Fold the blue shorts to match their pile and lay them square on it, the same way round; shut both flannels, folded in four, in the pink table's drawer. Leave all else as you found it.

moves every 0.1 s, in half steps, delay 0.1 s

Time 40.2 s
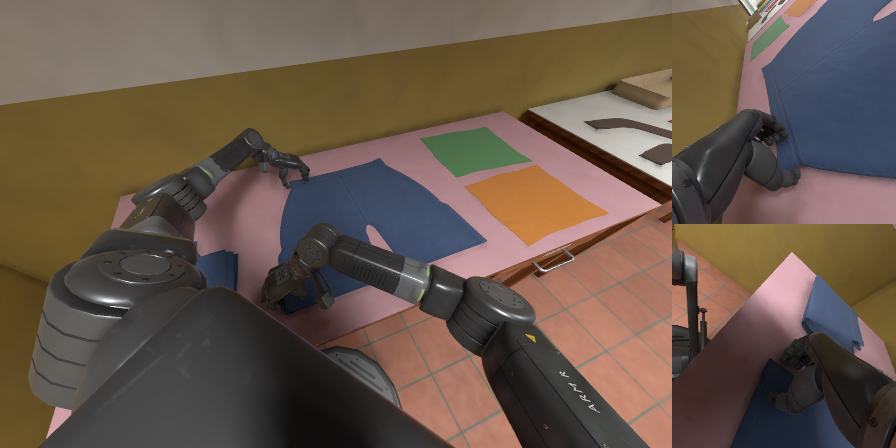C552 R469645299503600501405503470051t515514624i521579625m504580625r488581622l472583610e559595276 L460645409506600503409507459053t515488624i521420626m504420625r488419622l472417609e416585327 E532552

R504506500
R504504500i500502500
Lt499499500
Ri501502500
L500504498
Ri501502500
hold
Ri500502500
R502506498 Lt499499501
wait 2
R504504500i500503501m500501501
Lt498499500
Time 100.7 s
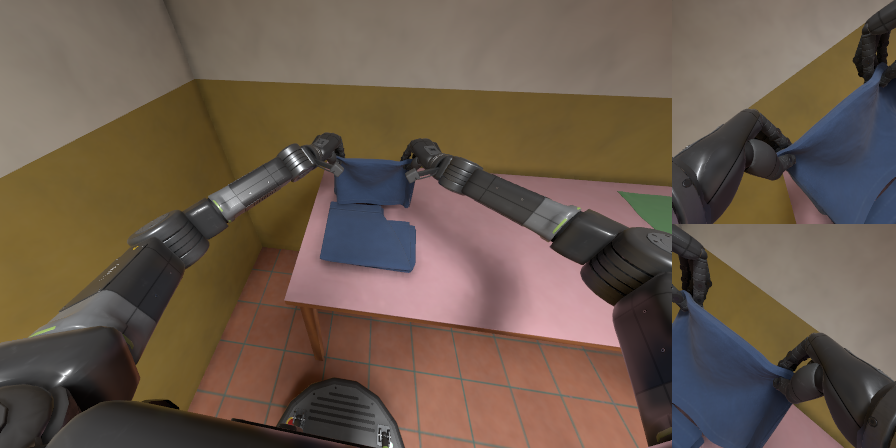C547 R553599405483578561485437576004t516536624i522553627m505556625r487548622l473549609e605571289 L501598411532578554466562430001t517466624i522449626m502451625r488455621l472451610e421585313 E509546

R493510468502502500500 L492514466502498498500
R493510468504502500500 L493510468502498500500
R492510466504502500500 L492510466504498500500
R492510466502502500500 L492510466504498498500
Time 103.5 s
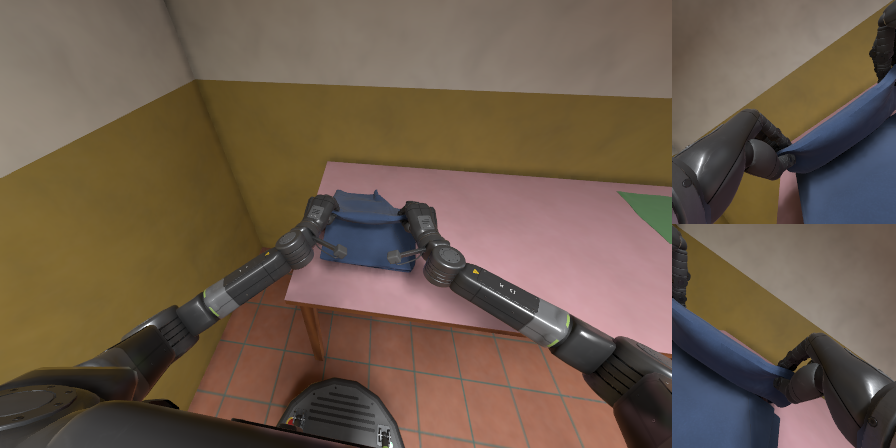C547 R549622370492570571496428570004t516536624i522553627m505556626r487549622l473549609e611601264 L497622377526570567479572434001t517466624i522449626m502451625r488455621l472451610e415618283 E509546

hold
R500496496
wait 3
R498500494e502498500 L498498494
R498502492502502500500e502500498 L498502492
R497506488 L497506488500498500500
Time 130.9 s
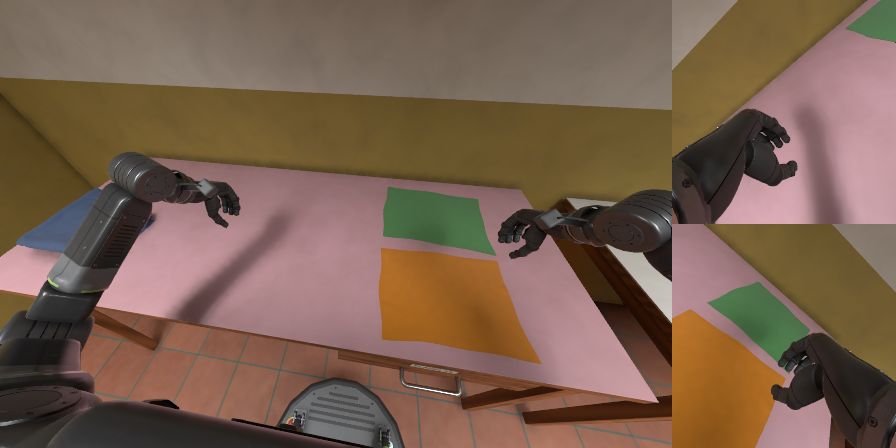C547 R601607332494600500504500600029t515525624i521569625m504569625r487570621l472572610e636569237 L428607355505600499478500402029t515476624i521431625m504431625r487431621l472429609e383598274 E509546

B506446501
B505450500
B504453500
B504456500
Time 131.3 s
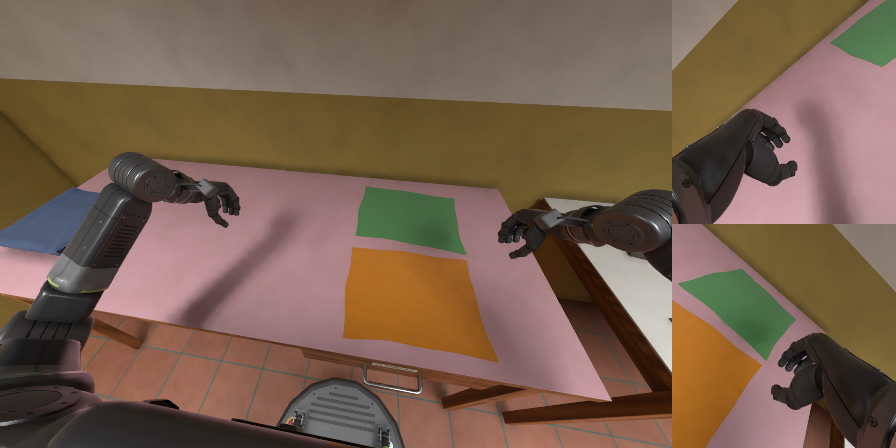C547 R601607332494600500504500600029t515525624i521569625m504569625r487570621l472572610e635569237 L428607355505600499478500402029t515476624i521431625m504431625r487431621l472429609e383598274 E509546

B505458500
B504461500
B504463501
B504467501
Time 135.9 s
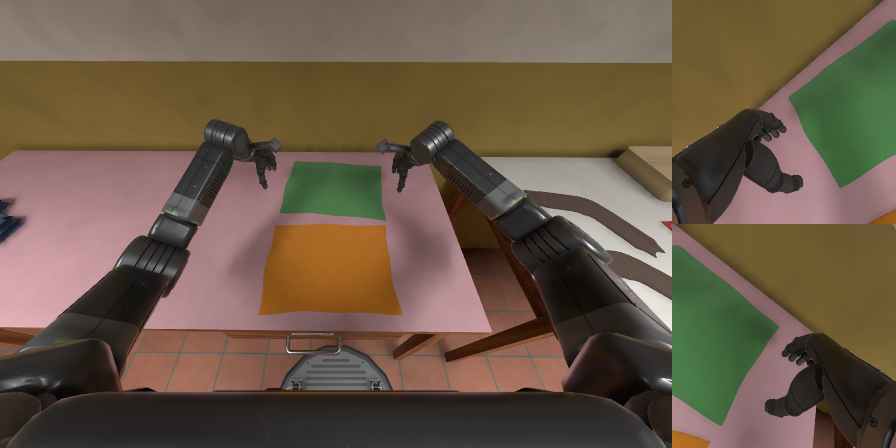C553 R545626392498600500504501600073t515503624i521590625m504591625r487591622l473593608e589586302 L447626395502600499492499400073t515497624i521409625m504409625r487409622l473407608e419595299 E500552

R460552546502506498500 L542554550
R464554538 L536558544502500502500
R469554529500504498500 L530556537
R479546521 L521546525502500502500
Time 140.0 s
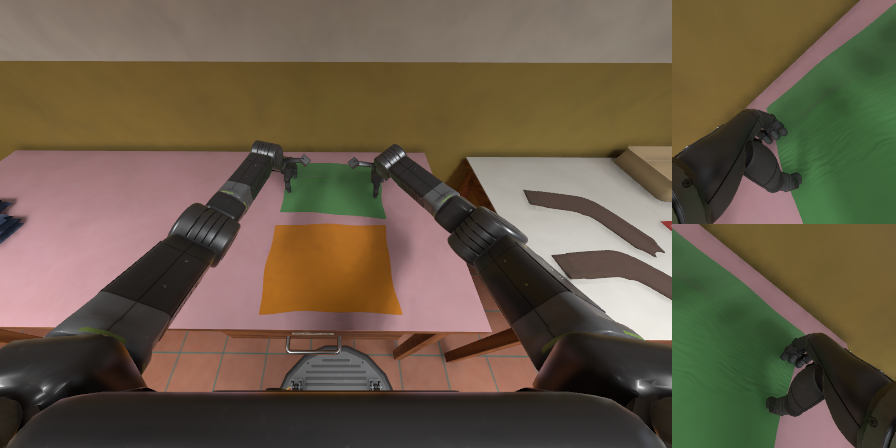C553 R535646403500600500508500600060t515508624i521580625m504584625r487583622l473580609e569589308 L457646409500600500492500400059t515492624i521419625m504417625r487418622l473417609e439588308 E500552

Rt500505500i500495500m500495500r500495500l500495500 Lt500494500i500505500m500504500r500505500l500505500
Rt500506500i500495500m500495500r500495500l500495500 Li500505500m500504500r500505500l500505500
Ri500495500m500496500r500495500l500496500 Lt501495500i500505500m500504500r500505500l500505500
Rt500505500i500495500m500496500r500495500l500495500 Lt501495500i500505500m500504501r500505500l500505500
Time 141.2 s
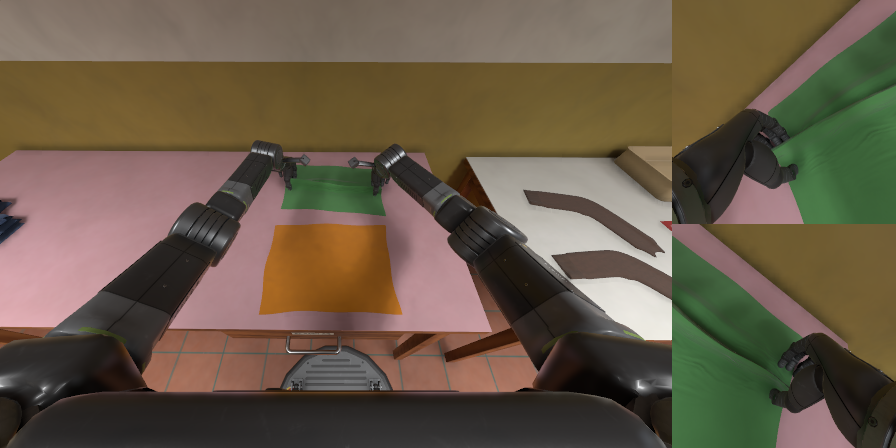C553 R535646403500600500508500600033t515519624i521566625m504569625r487562622l472562609e568589308 L457646409500600500492500400032t515480624i521433625m504432625r487436622l472435609e439588309 E500552

Rt500506500i500496500m500496500r500494500l500495500 Lt500495500i500504500m500504500r500505500l500505500
Rt500506500i500496500m500496500r500494500l500495500 Lt500495500i500505500m500504500r500505500l500505500
Rt501506500i500496500m500496500r500494500l500495500 Lt500495500i500505500m500504500r500505500l500505500
Rt501506500i500496500m500496500r500494500l500495500 Lt500495500i500505500m500504500r500505500l500505500
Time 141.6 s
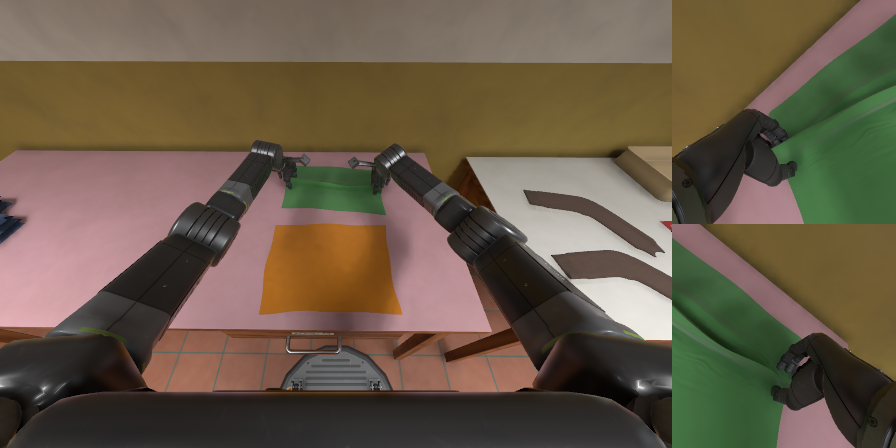C553 R535646403500600500508500600024t514524624i521561625m504565625r487555622l472556609e568588308 L457646409500600500492500400023t515475624i521438625m504437625r487442622l472442609e439587309 E500552

Rt501507500i500496500m500496500r500494499l500494500 Lt500495500i500505500m500504500r500505500l500505500
Rt500507500i500495500m500496500r500494499l500495500 Lt500494500i500505500m500504500r500505500l500505500
R502506498t500507500i500495500m500496500 Lt500494500i500505500m500504501r500506500l500505500
Rt500507500i500495500m500496500 Lt500494500i500505500m500504501r500506500l501505500
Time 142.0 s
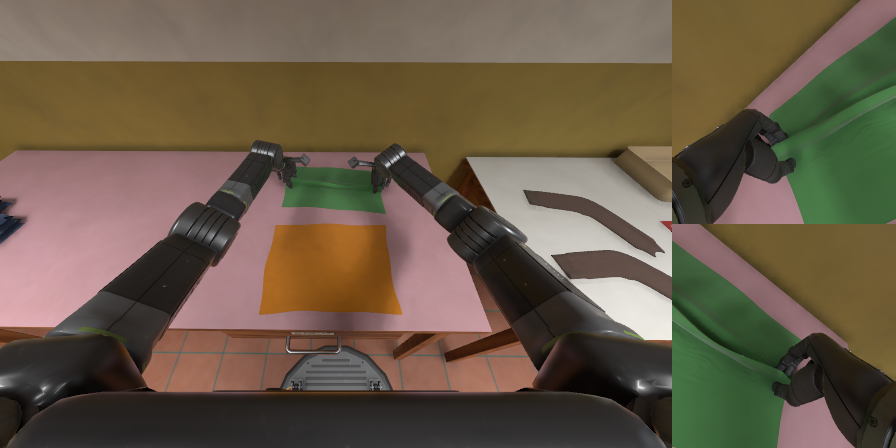C553 R535646403500600500508500600012t515531625i521556626m504560625r487547621l472550609e568588309 L457645409500600500492500400012t515470624i521444626m504442625r487449622l472448609e439587309 E500552

Rt500507500i500495500m500496501 L500506496t500494500i500505500m500505500
R502506498t500508499i500494499m500496500 Lt500494500i500506500m500505500
Rt500505499i500494499m500495500 Lt500494500i500506499m500505500
R502506498t500503499i500494499m500494500 L498506496t501493500m500505500
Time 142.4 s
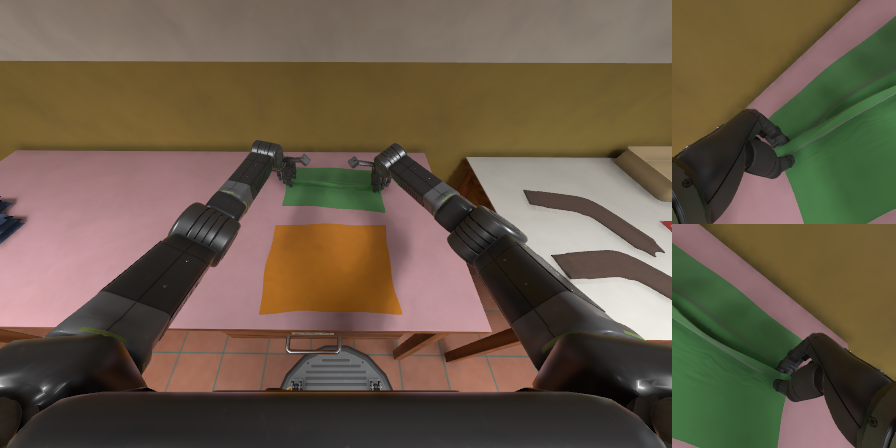C553 R535646403500600500508500600004t515534625i521551626m504555625r487547621l472549609e568588309 L457645409500600500492500400002t514466625i522449626m504447626r487453622l473451609e439588309 E500552

Rm500495500 Lt501497499m500506499
Rm500494499 Lt501487496i499506498m500504498
Rt501506499i499499500m500499499 Lt502472489i498513494m501508496
Rt502520494i499492497m500496498 Lt504460481i497519490m501510494
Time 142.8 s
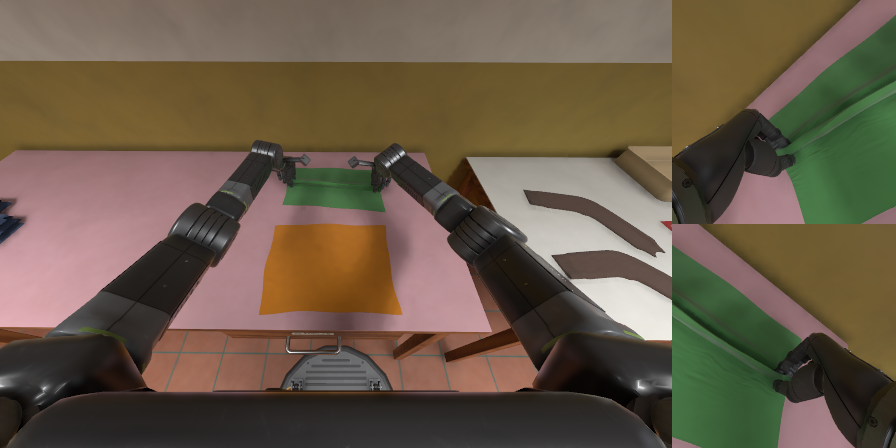C553 R535646403500600500508500600003t515533625i521550626m504551626r487547621l472549609e568588308 L457645409500600500492500400000t516464625i522451625m504449625r487453622l473451609e439588308 E500552

Rt504533487i498484493m501493496 Lt505458478i497521489m501511494
Rt505540479i497478489m501490494 Li496522489
hold
Rm500490495 Lt504461479
R502506498
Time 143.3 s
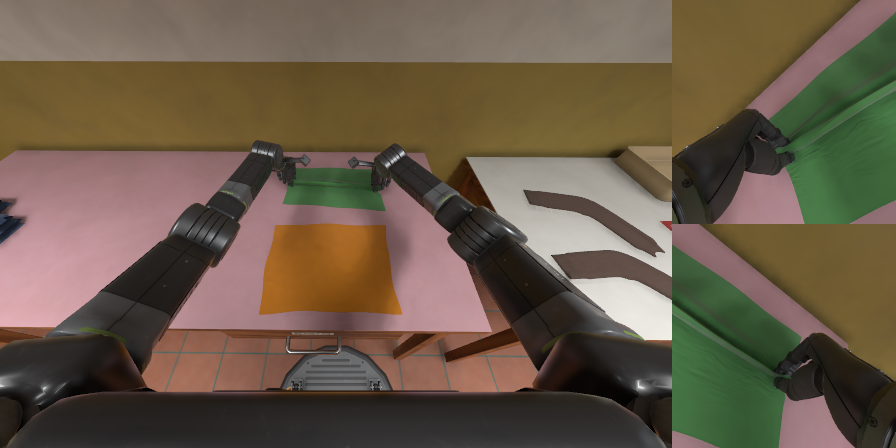C553 R535646403500600500508500600000t515537625i522551626m505550625r487547621l472549609e568588308 L457645409500600500492500400000t516462625i522450626m505450625r487453622l473451609e439588308 E500552

hold
hold
Rt505538480
hold
hold
L498508496
hold
L498506496
hold
R502508496
hold
hold
R502506498
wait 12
R502500498
hold
R502500498
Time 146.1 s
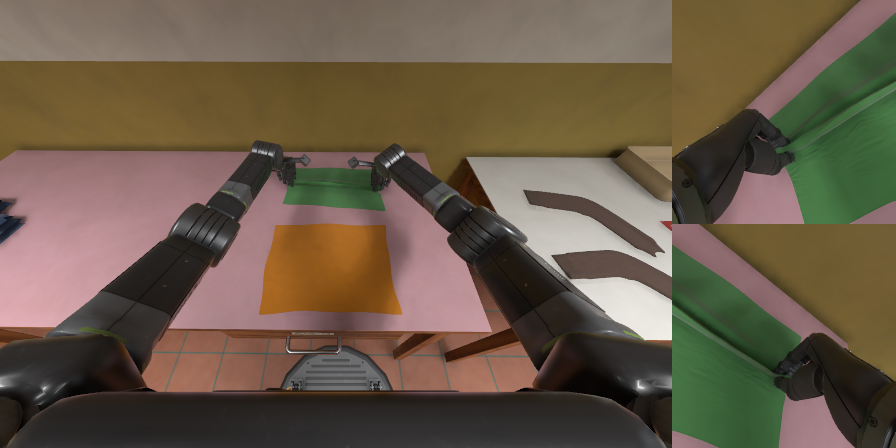C553 R535646403500600500508500600000t515537625i522551626m504550625r487547621l472549609e568588308 L457645409500600500492500400000t516462625i522450626m505450625r487453622l473451609e439588308 E500552

R502498496
hold
R502498498
hold
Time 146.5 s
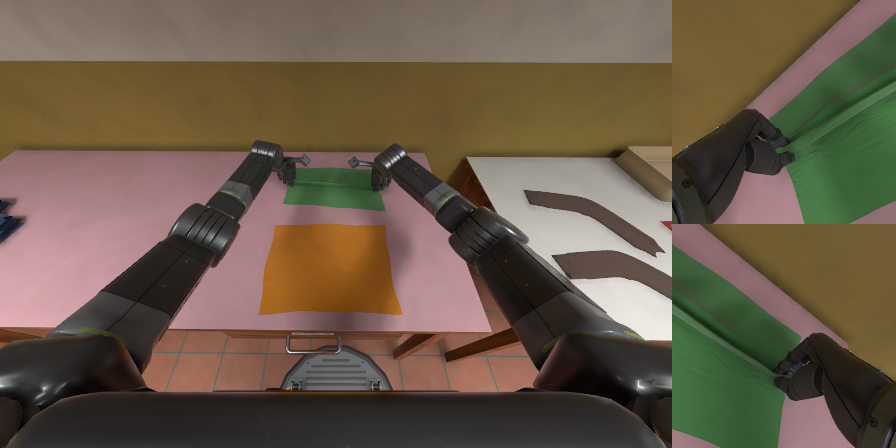C553 R535645403500600500508500600000t515538625i522551626m504550625r487547621l472549609e569589308 L457645409500600500492500400000t516462625i522450626m505450625r487453622l473451609e439588308 E500552

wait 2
R500498502t505534482i497480490m501492495r500502501l500501500
R500498504t502518492i498495497m501501498r500508501l498507501
R500498506t501499499i499508499m500511500r500512501l500513500
R500498506t500491500i500513500m500513500r500514500l501515500
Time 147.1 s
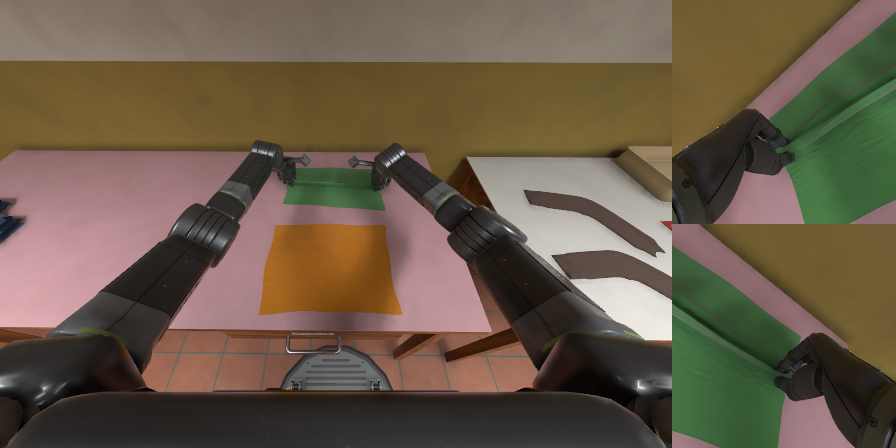C553 R535646403500600500508500600000t515540623i521555626m504555624r487554622l471556610e568588308 L457645409500600500492500400000t516462625i522450626m505450625r487453622l473451609e439588308 E500552

R500498504t500487501i500512499m500512501r500510500
R500498504t500491501i500507500m500506501r500507499l501506500
R500498504i500502500
R500496506i500499500
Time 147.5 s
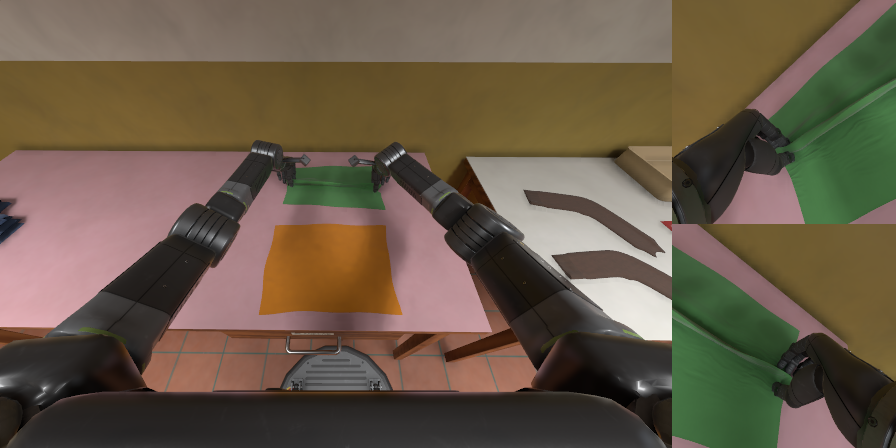C553 R535646405500600500508500600023t515528624i521566625m504565625r487565621l473567610e566587309 L457645409500600500492500400000t516462625i522450626m505450625r487453622l473451609e439588308 E500552

Rt500501500i500499500m500499500
Rt500501500
L498506496
hold
hold
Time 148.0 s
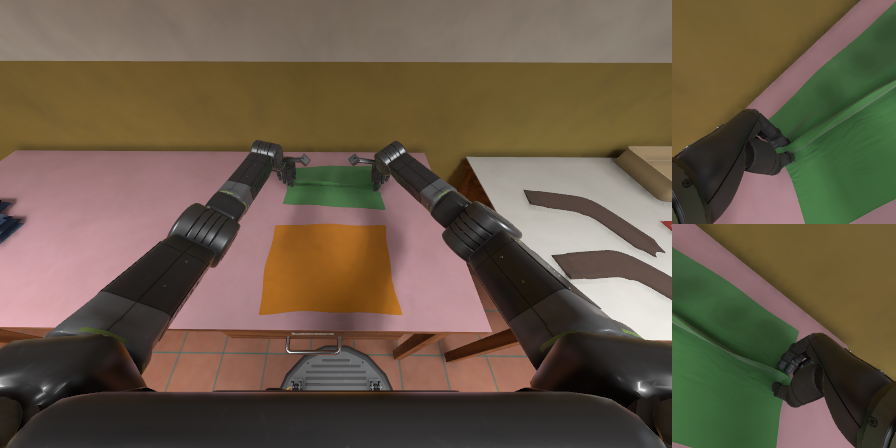C553 R535645405500600500508500600021t515529624i521565625m504564625r487565621l473567610e566587309 L457645409500600500492500400000t516462625i522450626m505450625r487453622l473451609e439588308 E500552

R500500498
R500504498
R500508498
R500510498
R500512498m500501500
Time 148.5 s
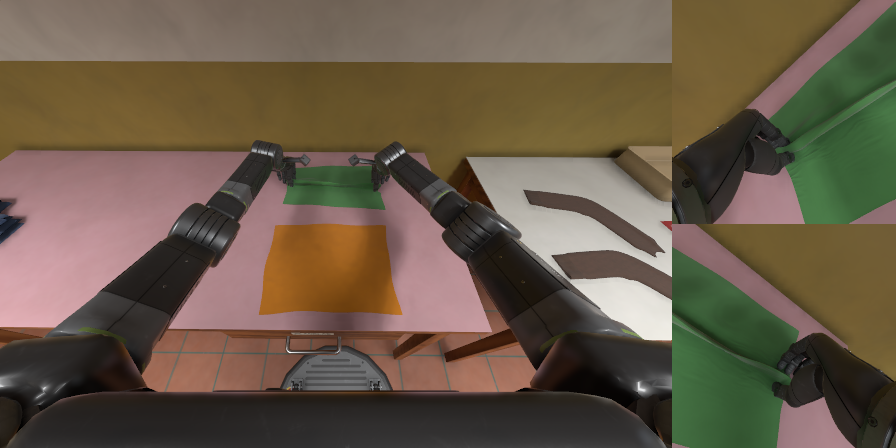C553 R535646406500600500508500600021t515529624i521564625m504564625r487565621l473567610e565587310 L457646409500600500492500400000t516462625i522450626m505450625r487453622l473451609e439588308 E500552

hold
R500510496
R500508496
hold
hold
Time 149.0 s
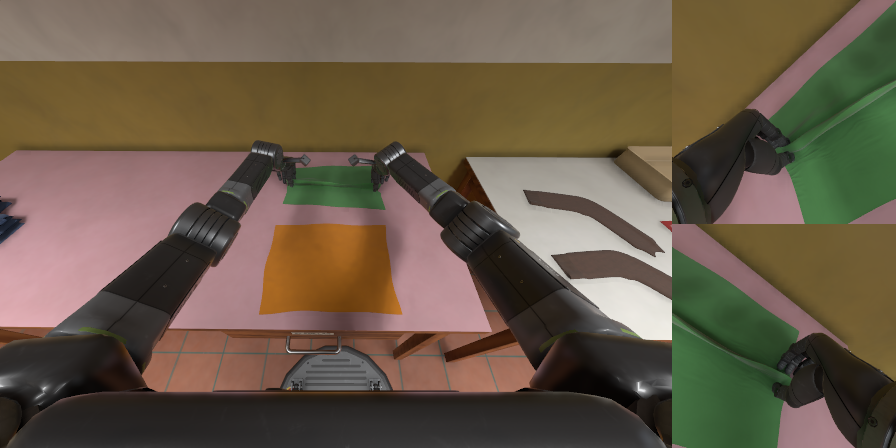C553 R535646406500600500508500600021t514528624i521564625m504564625r487565621l473567610e565587310 L457645409500600500492500400000t516462625i522450626m505450625r487453622l473451609e439588309 E500552

R502506496i500501501
hold
Rt501501501
hold
Rt501501500
Ri500502500
R500498498500500500500
hold
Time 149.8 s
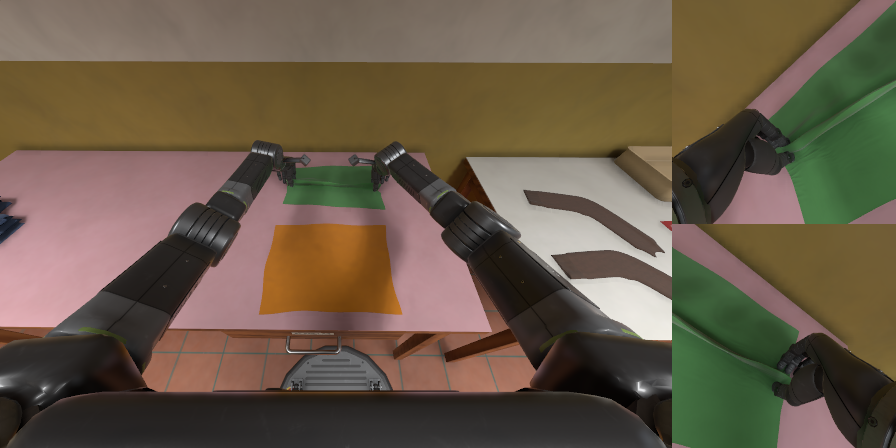C553 R535646406500600500508500600021t515529625i521564626m504565625r487565621l473567610e565587310 L457645409500600500492500400000t516462625i522450626m505450625r487453622l473451609e439588309 E500552

R500496498t501500500i501501500
R500492498
R500490498i500499500
R500492498t499499500
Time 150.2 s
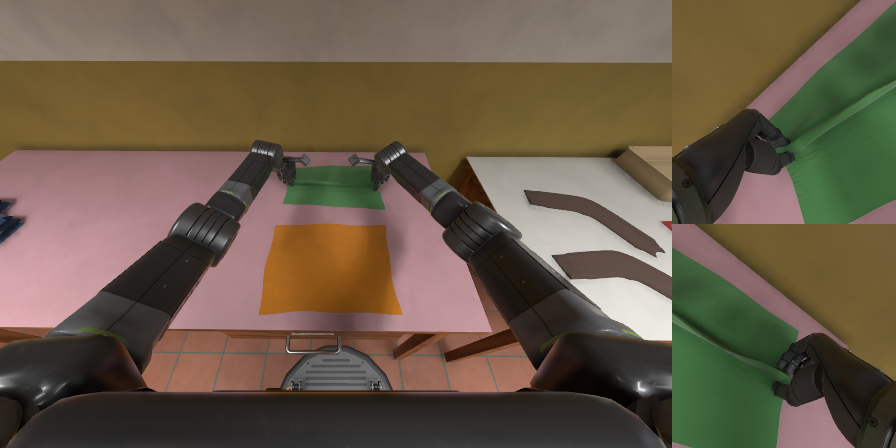C553 R535645405500600500508500600021t516529625i522566626m504565625r487565621l473567610e566587309 L457645409500600500492500400000t516462625i522450626m505450625r487453622l473451609e439588308 E500552

hold
hold
R500498500t500498500i500502500m500502500r500502500l500503500
R500498504t500492500i500508500m500508500r500508500l500508500
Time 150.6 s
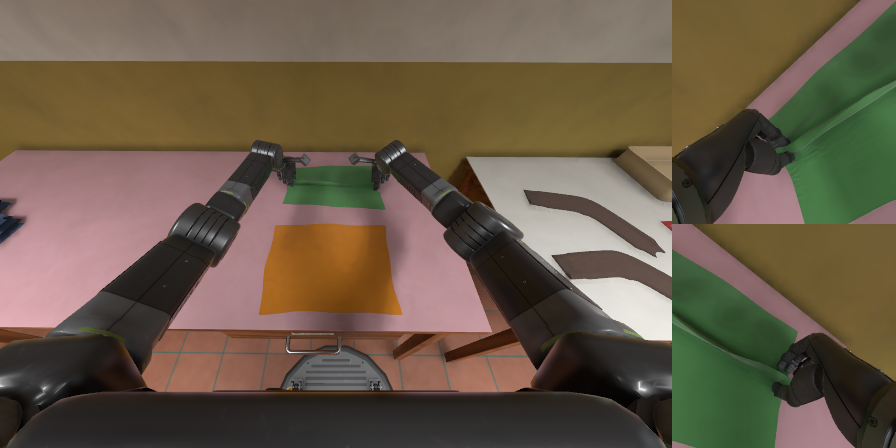C553 R535645405500600500508500600022t515528625i521565626m504565625r487566621l473568610e566587309 L457645409500600500492500400000t516462625i522450626m505450625r487453622l473451609e439588308 E500552

R498498506t500490500i500511500m500510500r500510500l500510500
R498498506i500508500
R500498504
R502498504
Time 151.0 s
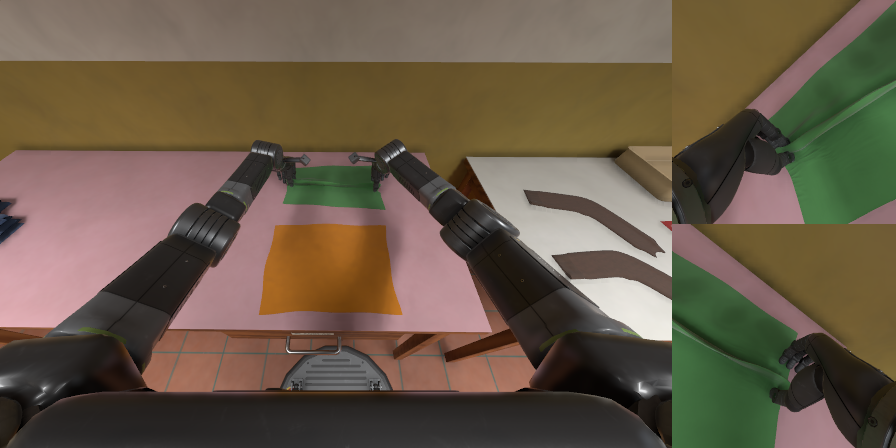C553 R535645407499600500508500600042t515519625i521575626m504575625r487576621l473578610e564586310 L457645409500600500492500400000t516462625i522450626m505450625r487453622l473451609e439588308 E500552

R500498504
R500498504
hold
R500496500
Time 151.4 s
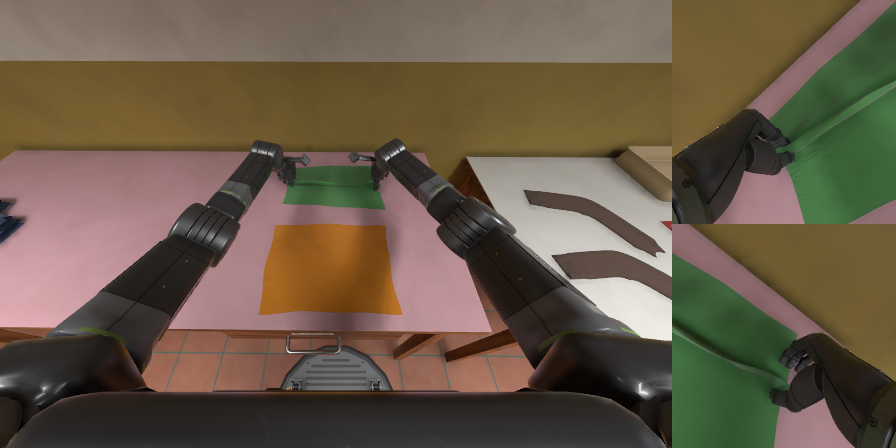C553 R535645408500600500508500600042t515518625i521575626m504575625r487576621l473578610e562585310 L457645409500600500492500400000t516462625i522450626m505450625r487453622l473451609e439588308 E500552

hold
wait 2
R500502498
R500508498
R500512498
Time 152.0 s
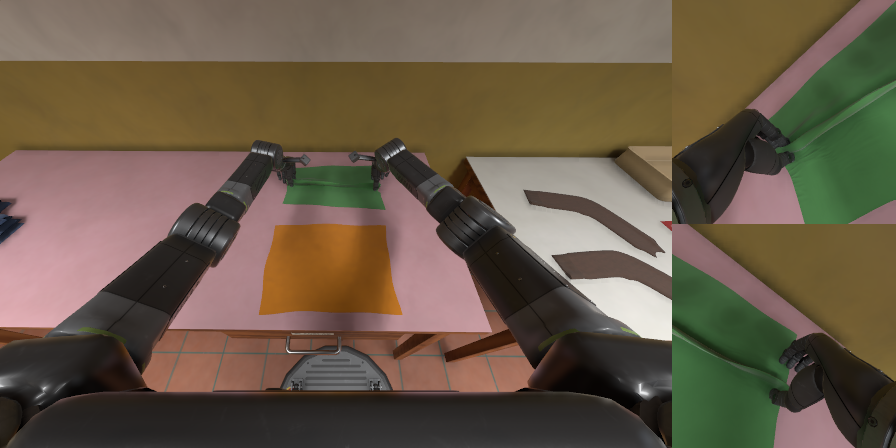C553 R535645408500600500508500600042t515518625i521575626m504575625r487576621l473578610e562585311 L457645409500600500492500400000t516462625i522450626m505450625r487453622l473451609e439588308 E500552

R500512498
R500512498
hold
R500510496i500501500
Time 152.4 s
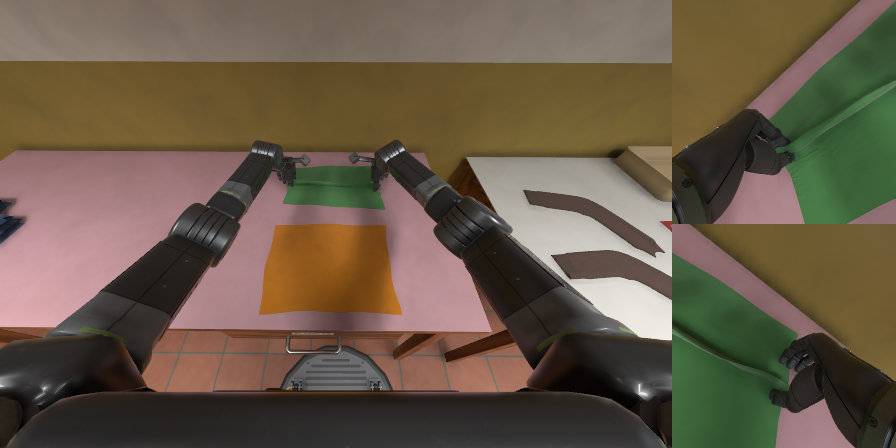C553 R535646409499600501508499600043t514517624i521575625m504575625r487576621l473578610e561585311 L457646409500600500492500400000t516461625i522450626m505450625r487453622l473451609e439588309 E500552

R500508496t501501500m500501501
Ri500502500
R500506496
hold
Rt502501500
Rm501502500
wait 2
R500506496t501505500i500495500m500496500r500496500l500497500
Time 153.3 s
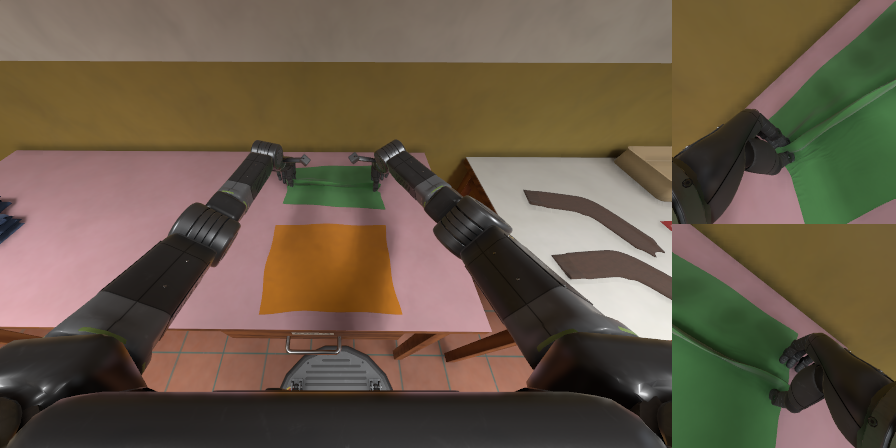C553 R535646409500600500508500600043t515518624i521576625m505576625r487576621l473578610e561585311 L457646409500600500492500400000t516461625i522450626m505450625r487453622l473451609e439588309 E500552

R500506494t500505500
R500506492i500495500m499496500r500496500
R502506492t500504500i500495500m500496500r500496500l500497500
R502508492t500504500i500495500m500496500r500496500l500497500
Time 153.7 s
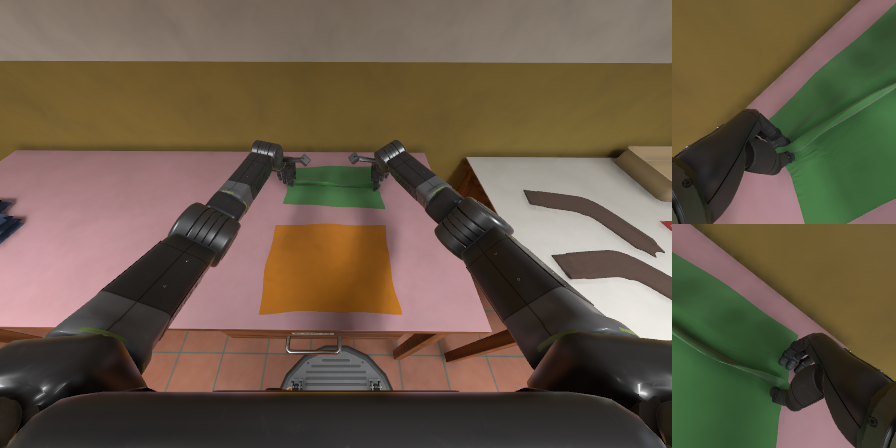C553 R535646408499600500508500600034t515522624i521571625m504571625r487571621l472574610e562585311 L457645409500600500492500400000t516461625i522450626m505450625r487453622l473451609e439588308 E500552

R502508492t500504500i500495500m500496500r500496500l500497500
R502508490t500505500i500495500m500496500r500496500l500496500
R502508490t500505500i500495500m500496500r500496500l500495500
Rt500505500i500494500m500496500r500496500l500495499
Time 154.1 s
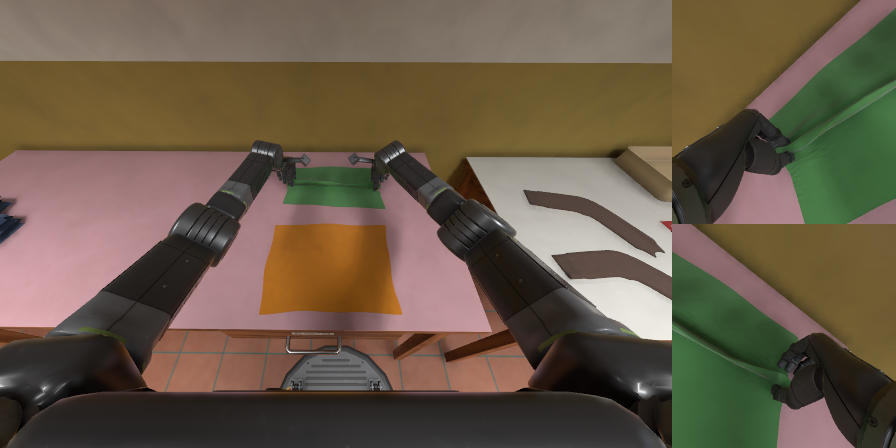C553 R535646407499600501508500600025t515526624i521565626m504566625r487565621l472569610e564586310 L457646409500600500492500400000t516461625i522450626m505450625r487453622l473451609e439588308 E500552

R500508492t500505500i500494500m500496500r500496500l500494499
R500508490t500505500i500494500m500496501r500496500l500495500
Rt500505500i500493500m500496501r500496500l500496500
R502508492t500506500i500493500m500495500r500496500l500495500
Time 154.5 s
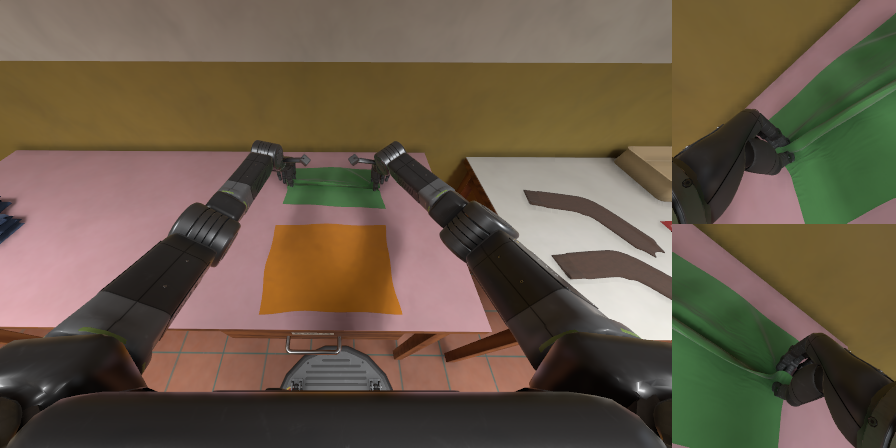C553 R535646406499600501508499600015t515530625i521559626m504561626r487560621l472563609e565587310 L457646409500600500492500400000t516461625i522450626m505450625r487453622l473451609e439588309 E500552

R502508490t500506499i500492499m500494499r500496500l500495500
R502508490t500506500i500492499m500494500r500496500l500495500
R502508490t500506500i500492499m500495500r500496500l500495500
Rt500506500i500493498m500495500r500496500l500495500
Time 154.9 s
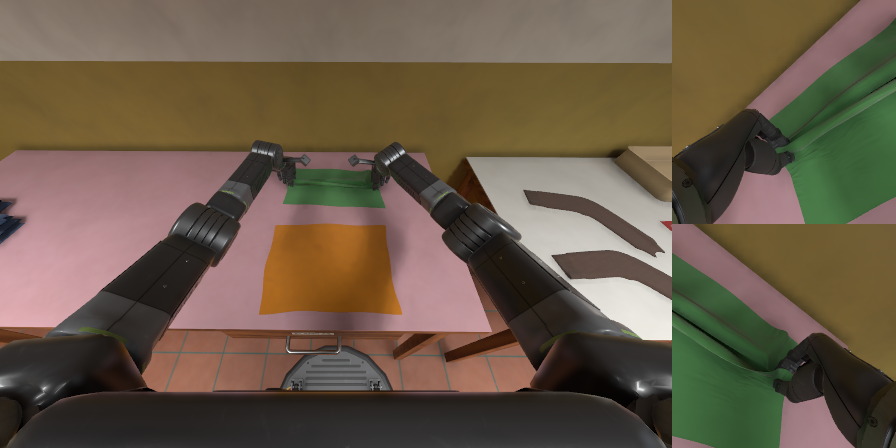C553 R535645405499600501508499600003t515535625i521552626m504555626r487555621l472556609e566588309 L457646409500600500492500400000t516461625i522450626m505450625r487453622l473451609e439588308 E500552

Rt500508499m500494499r500495500l501495500
Rt500503499i499499500m500493499r500495500l501495500
Rt500511497i499495498m500497498r500494500l500496500
Rt502525490i498487495m500494496
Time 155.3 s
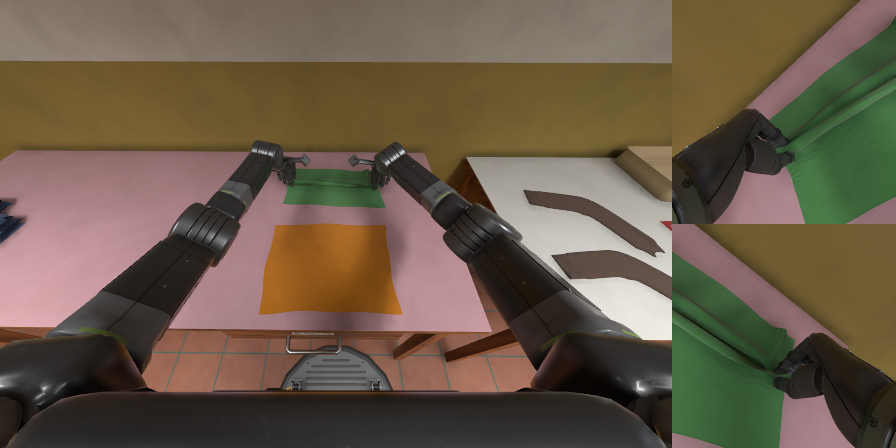C553 R535645405499600501508500600000t516537625i521551626m504551626r487548622l472550609e566588309 L457646409500600500492500400000t516461625i522450626m505450625r487453622l473451609e439588308 E500552

Rt504538482i498480491m501491495
Rt505541478i497477489m501490494
hold
Rm501491495
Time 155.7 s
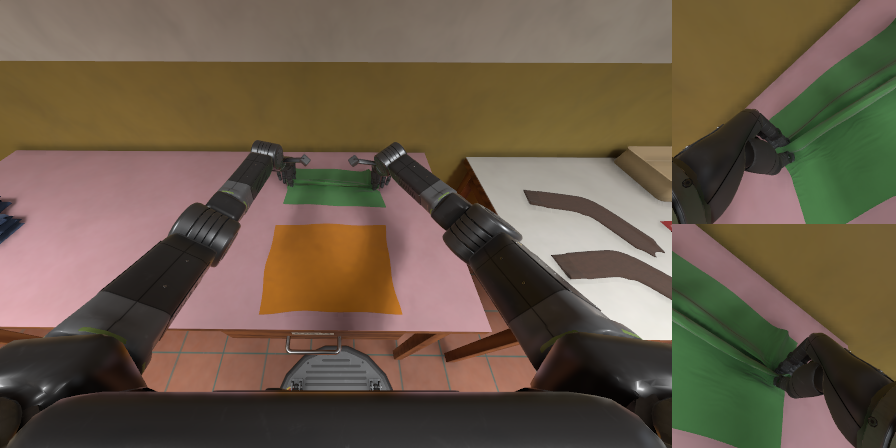C553 R535646405499600500508500600000t516539625i522551626m503549624r487547621l472549609e566588309 L457646409500600500492500400000t516461625i522450626m505450625r487453622l473451609e439588309 E500552

hold
Rt504540478m501491495
hold
R502504496 L498504496
R502498496500500498500t504541478i496477488 L498498496
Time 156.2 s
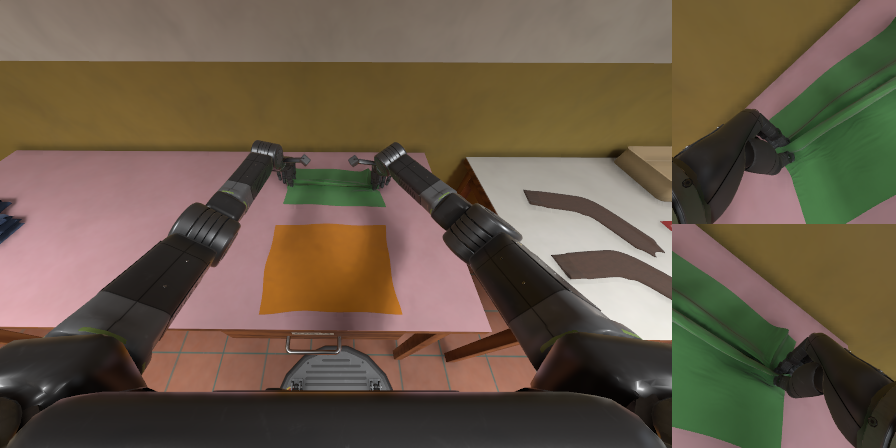C553 R535646405499600500508500600000t516539625i522551626m502547624r487547621l472549609e566588309 L457645409500600500492500400000t516461625i522450626m505450625r487453622l473451609e439588308 E500552

R502490496 L498490496500498500500
R502476496502500498500i496476488 L498476494502498500500
R502462496 L500462494504498500500
R502454494504498500500 L498454492504498500500
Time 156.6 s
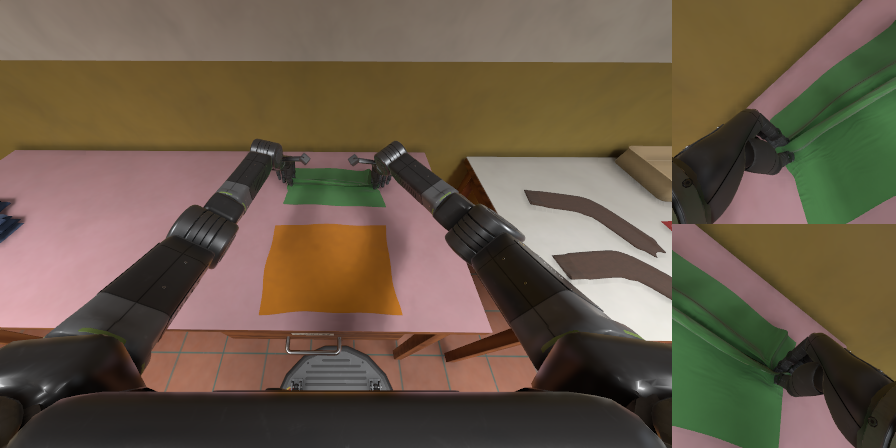C553 R535642404500600501508499600000t516542625i522553626m502547624r487547621l472549609e569587308 L457642408500600501493501400000t516461625i522450626m505450625r487453622l473451609e436590306 E500552

R500452494504498500500 L500452490504498500500
R500454494504498500500 L500452490504498500500
R500456496504498498500 L500458490504498500500
R500460496504498498500 L500460490504498500500
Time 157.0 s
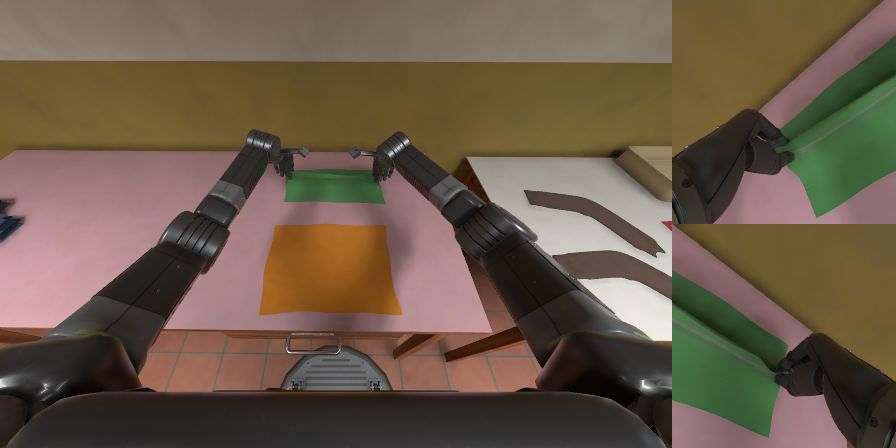C553 R535634404501600503506496600000t516542625i522553627m502547624r487547621l472549609e573586308 L457634407500600504494504400000t516461625i522450626m505450625r487453622l473451609e432591305 E500552

R500462494506498500500 L499464488506498500500
R501464488510498500500 L499464484510498500500
R501466484512498499500 L499466478512498499500
R501468478514498499500 L497466474512498499500
